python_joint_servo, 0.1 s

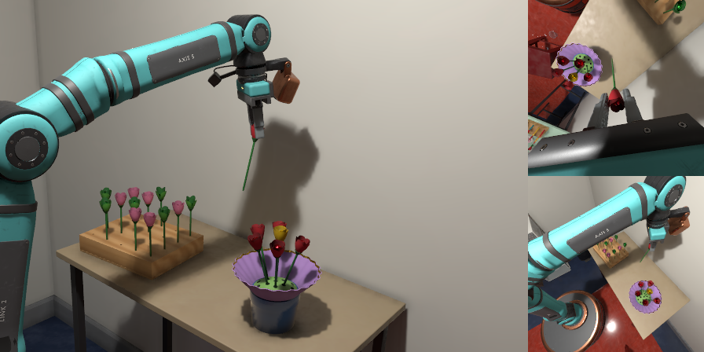R joints 24 5 72 -5 96 25, 647 -282 413, 7 -13 -99, 76 65 -3, 25. Base. Camera -539 -761 735, 88 34 -32, 38 -93 6
arm.servo_j([0.417, 0.087, 1.255, -0.092, 1.674, 0.430])
arm.gripper.move(0.025)
base.move(0.000, 0.000, 0.000)

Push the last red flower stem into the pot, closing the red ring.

arm.servo_j([0.536, 0.141, 1.178, -0.078, 1.716, 0.309])
arm.gripper.move(0.023)
